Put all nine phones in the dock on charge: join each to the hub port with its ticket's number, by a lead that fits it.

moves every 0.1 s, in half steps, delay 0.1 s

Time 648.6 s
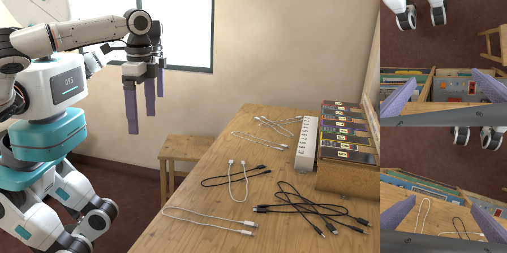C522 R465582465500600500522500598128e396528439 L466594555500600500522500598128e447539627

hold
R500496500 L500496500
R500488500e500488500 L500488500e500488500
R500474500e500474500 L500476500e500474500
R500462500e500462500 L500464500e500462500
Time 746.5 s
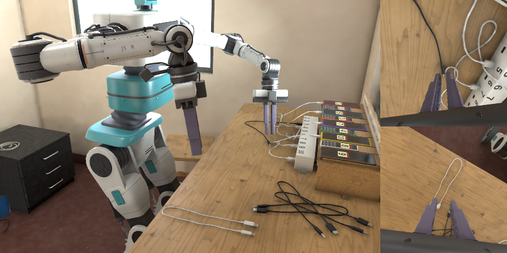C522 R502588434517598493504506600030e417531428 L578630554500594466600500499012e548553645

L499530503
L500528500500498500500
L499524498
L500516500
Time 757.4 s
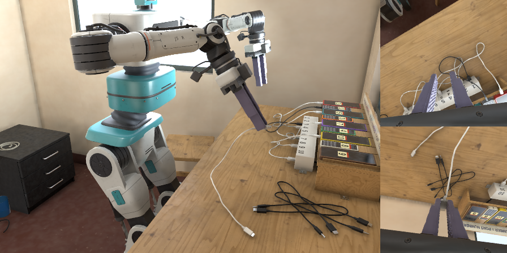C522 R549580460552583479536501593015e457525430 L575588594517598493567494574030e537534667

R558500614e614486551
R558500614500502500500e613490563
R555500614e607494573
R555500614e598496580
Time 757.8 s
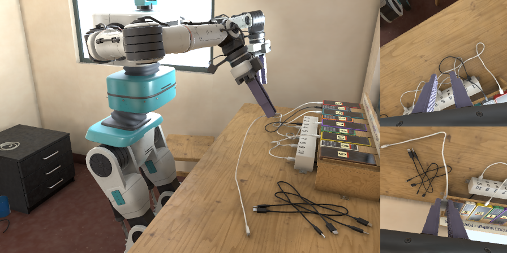C522 R561580485552583479537501593015e482522444 L575587594517598493567494574030e537534667

R557504613502500499500e587496586 L500500500
R556520608504500503500e578506589
R551544595505500509500e568524588
R540580563509500516500e546540566
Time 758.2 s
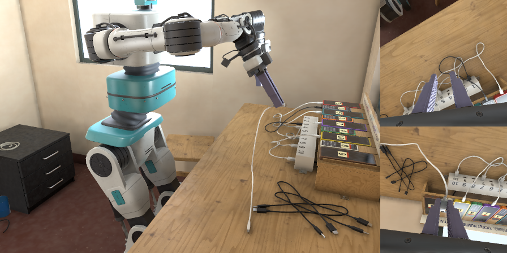C522 R573583509549584479538501593015e499524464 L575588594517598493567494574030e537534667

R530610529511498524500 Le499496503
R521624504511498524500
R516624496509500520500
R514618497506500510500
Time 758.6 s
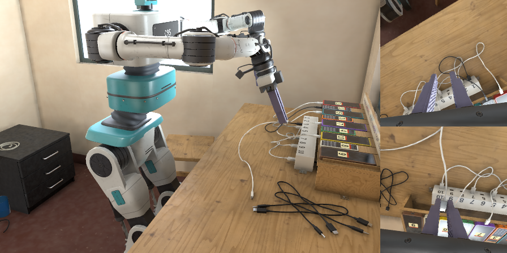C522 R579606515535593485538501593015e505537473 L575587593517598493567494574030e537534667

R517600506
R521572518
R523546528
R520538523
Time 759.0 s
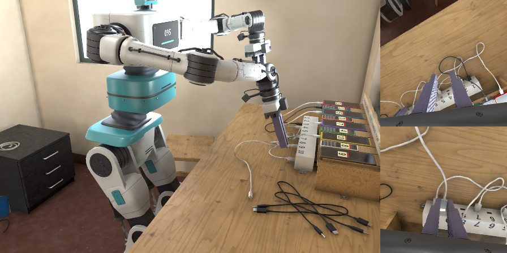C522 R584626518532594487538500593015e506547481 L575587593517598493567494574030e537534667

R514540508
R505528502
hold
R500500500
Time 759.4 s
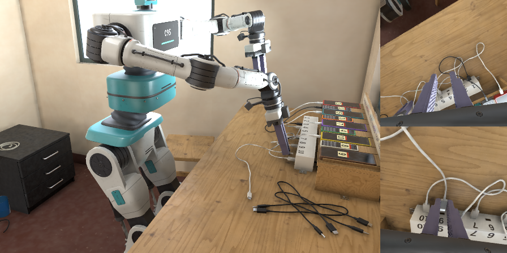C522 R586632521532594487538500593015e507551485 L575587593517598493567494574030e537534667

hold
hold
hold
hold
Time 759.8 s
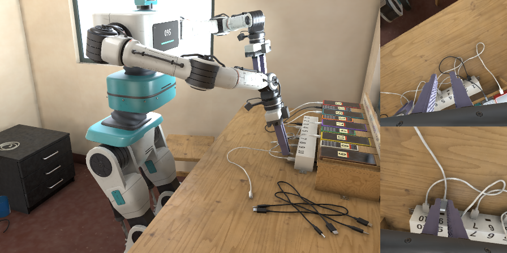C522 R586632520532594487538500593015e507551485 L575588593517598493567494574030e537534667

hold
hold
hold
R507498496
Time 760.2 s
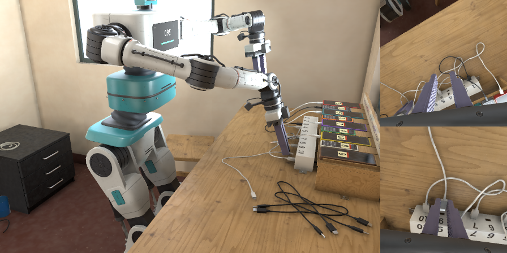C522 R586632520532594487538500593015e507551485 L575588594517598493567494574030e537534667

R516498491
R517500493501498502500
R515500494
R518500495499500498500
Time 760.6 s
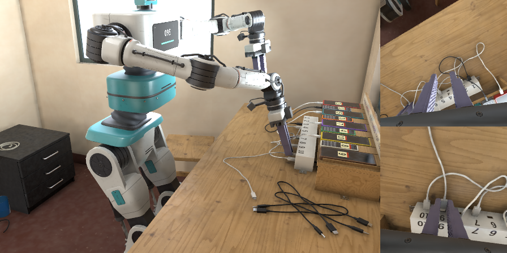C522 R589632519531594488537500593015e507551487 L575588594517598493567494574030e537534667

R521498493
R524498489499500494500e504494507
R527498487498500492500
R522498490
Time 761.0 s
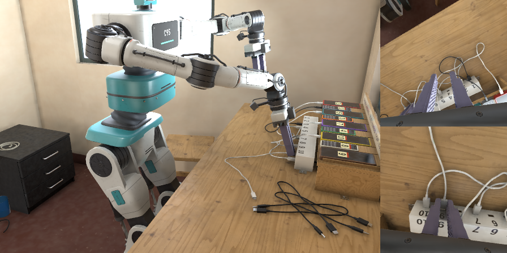C522 R591632518531594488537500593015e508550489 L575587594517598493567494574030e537534667

hold
R509498495500500496500
R499498498501500497500
R497498499
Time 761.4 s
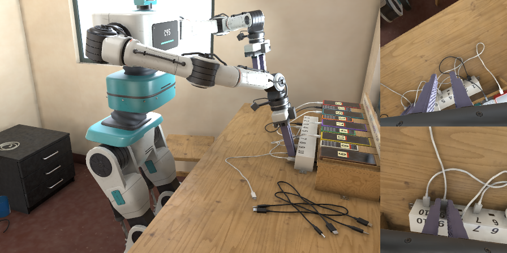C522 R591632518531594487538500593015e508550488 L575588594517598493567494574030e537534667

hold
hold
R500500500
hold
hold
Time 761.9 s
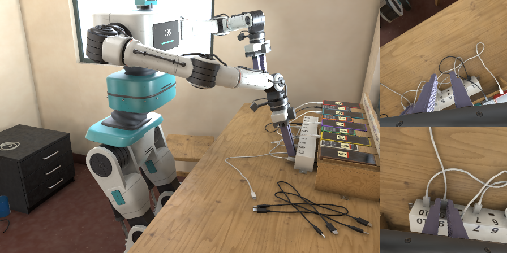C522 R591632518532594488537500593015e508550488 L575587594517598493567494574030e537534667

hold
R498500501500500500511
hold
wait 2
R500496500
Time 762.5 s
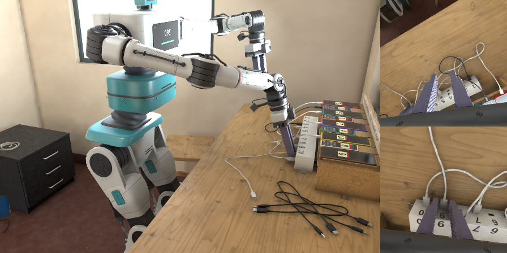C522 R590632519532594488537500593026e508550488 L575587594517598493567494574030e537534667

R497470499
R494436501
R487404498498502501500
R478388494498506501500e500434468
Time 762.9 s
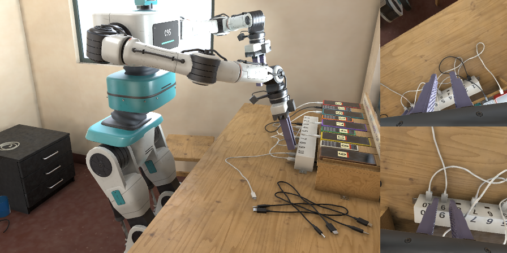C522 R589620519532594487538500593026e508544484 L575588593517598493567494574030e537534667

R461410463499522498500
R439450429501542497500
R426486406500554500500
R424508398501558502500
